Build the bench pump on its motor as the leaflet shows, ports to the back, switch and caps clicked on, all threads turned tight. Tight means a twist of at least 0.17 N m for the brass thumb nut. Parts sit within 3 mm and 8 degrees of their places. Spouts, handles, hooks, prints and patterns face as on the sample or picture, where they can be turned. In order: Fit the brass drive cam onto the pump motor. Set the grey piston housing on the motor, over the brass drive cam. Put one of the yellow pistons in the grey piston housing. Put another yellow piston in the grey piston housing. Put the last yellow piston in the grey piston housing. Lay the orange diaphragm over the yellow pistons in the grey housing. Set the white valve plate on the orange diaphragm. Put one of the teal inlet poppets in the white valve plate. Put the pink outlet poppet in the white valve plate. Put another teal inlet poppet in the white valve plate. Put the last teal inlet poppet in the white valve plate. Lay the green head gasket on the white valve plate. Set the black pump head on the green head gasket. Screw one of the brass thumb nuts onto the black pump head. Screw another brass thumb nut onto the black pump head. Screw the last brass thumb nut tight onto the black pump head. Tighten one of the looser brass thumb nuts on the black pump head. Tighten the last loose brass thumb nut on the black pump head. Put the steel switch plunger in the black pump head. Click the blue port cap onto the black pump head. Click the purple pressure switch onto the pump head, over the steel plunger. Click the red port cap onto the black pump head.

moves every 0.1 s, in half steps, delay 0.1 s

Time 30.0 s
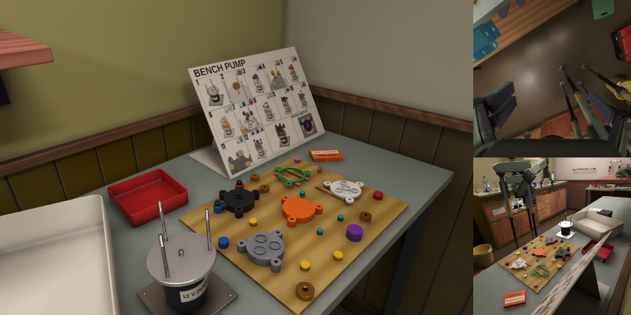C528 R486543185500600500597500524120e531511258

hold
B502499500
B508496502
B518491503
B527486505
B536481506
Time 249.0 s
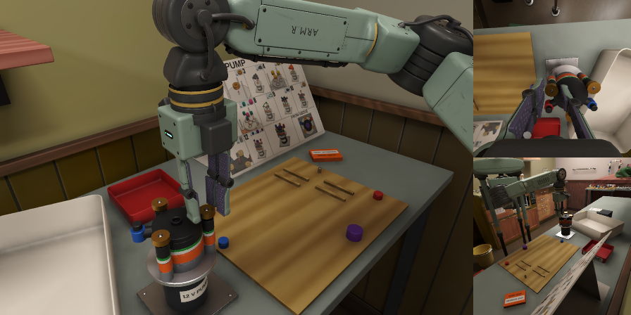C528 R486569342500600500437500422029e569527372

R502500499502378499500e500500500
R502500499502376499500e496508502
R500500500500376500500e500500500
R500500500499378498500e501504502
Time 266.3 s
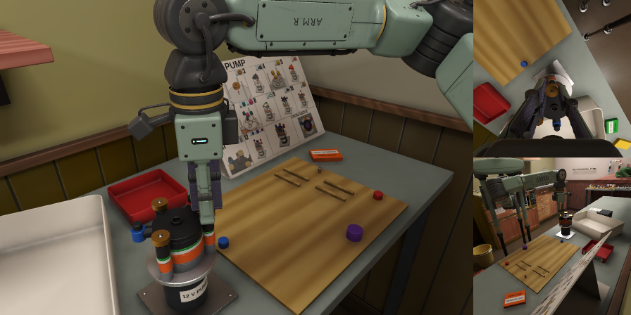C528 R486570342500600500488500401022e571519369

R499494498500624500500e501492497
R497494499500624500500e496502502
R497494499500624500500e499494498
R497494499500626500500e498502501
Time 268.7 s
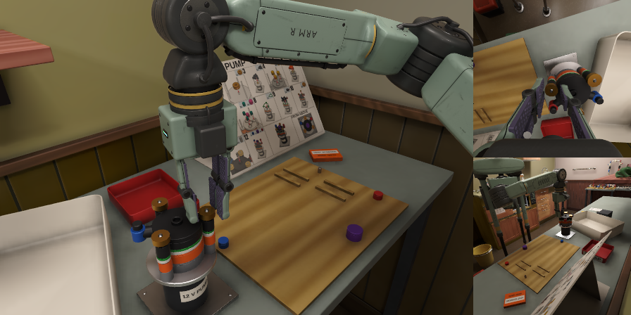C528 R486570342500600500423500436029e569528372

R502500499499386498500e500500500
R500500500500384500500e499496498
R500500500500384500500
R500500500500382500500e502496499
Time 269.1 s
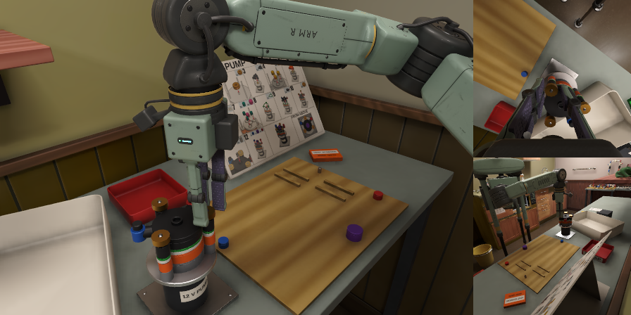C528 R486570342500600500494500400029e569527372

R500500500500386500500
R501500502500384500500e505488497
R500500500500384500500
R500500500500382500500e501492497
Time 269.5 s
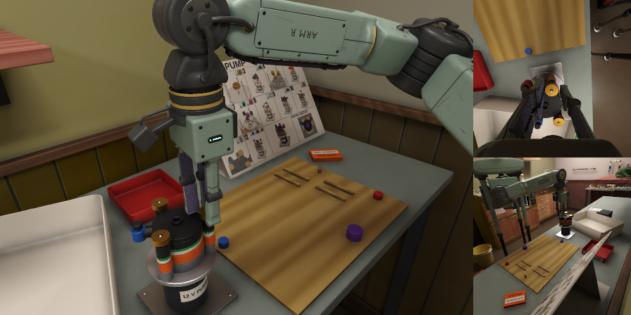C528 R486570342500600500568500427029e569527372

R500500500500384500500e502498499
R501500502502388499500
R500498500500404500500e502496499
R500500500500430500484
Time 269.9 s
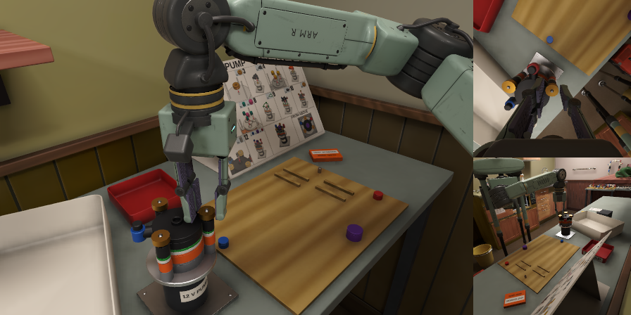C528 R486570342500600500600500495029e569527372

R501500502500462500500e505488497
R500500500
hold
hold
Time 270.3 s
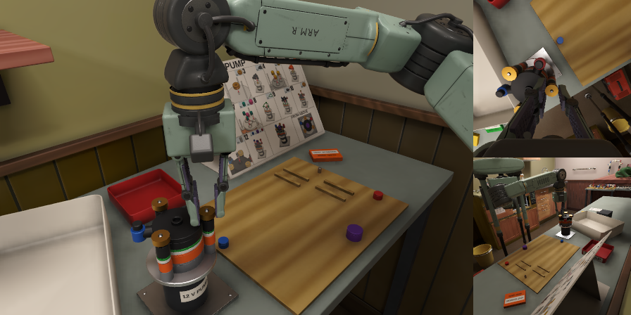C528 R486570342500600500599500512022e570526372

hold
hold
hold
hold
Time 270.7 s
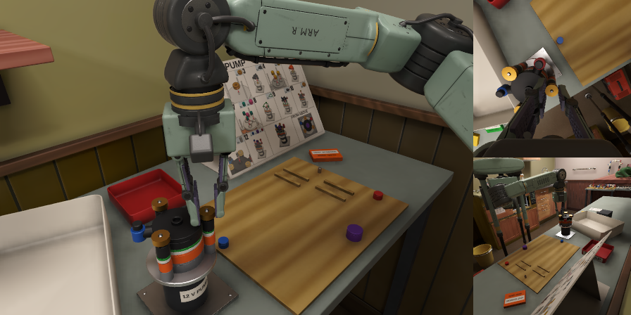C528 R486570342500600500599500511021e570526372

hold
R499498498500522500500
R499498498500550500500
R499498498500580500500
R499496498500602500500
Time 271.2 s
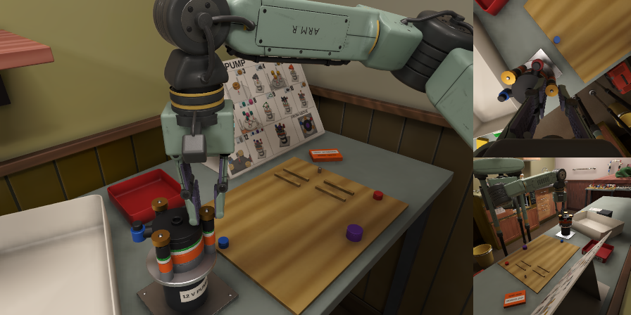C528 R486570342500600500599500489021e570523371

R499496498500614500500e509464487
R499494498500620500500e504484494
R499494498500616500500e501492497
R499494498500616500500e498502501
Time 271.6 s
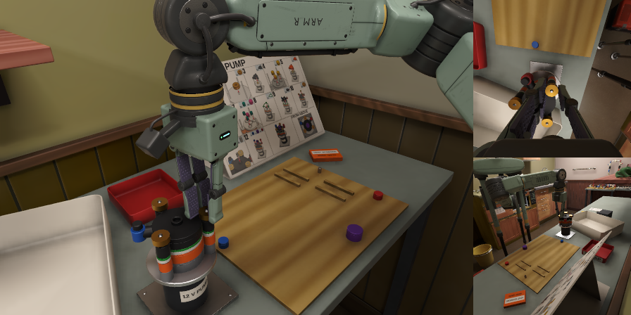C528 R486570342500600500562500421021e571519369

R500494500500618500500e501494497
R500494500500622500500e500500500
R502496499500622500500e501492497
R499496498500624500500e498502501
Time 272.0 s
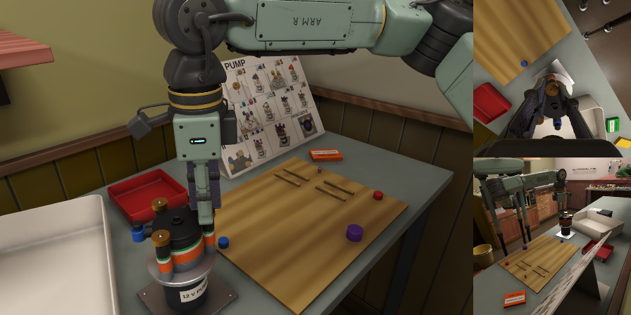C528 R486570342500600500486500401023e571519369

R500496500500622500500e501494497
R501496497500620500500e499498498
R501496497500622500500e501494497
R500496500500622500500e498502501
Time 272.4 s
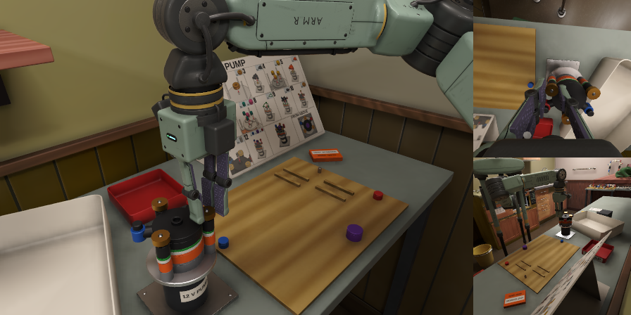C528 R486569342500600501418500443022e571518369

R499496498500622500500e499494498
R499496498500624500500e497498499
R500498500498622501500
R500498500498620501500e502498499
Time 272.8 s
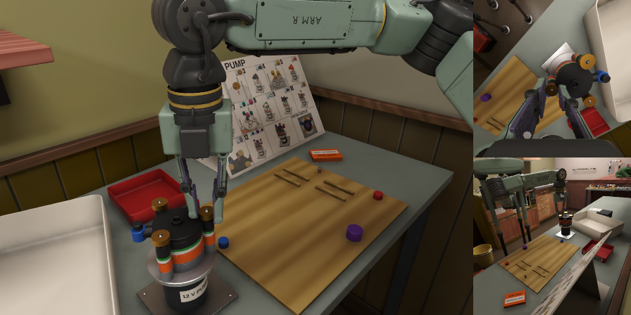C528 R486569342500600501402500521022e571517369

R499498498500602500500e500500500
R499498498500574500500
R500498500500544500500
hold
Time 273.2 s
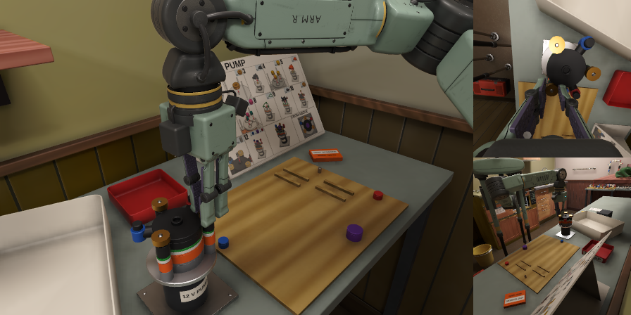C528 R486569342500600500431500573022e572516368

hold
hold
R502498499500504500510
R502498499500504500507
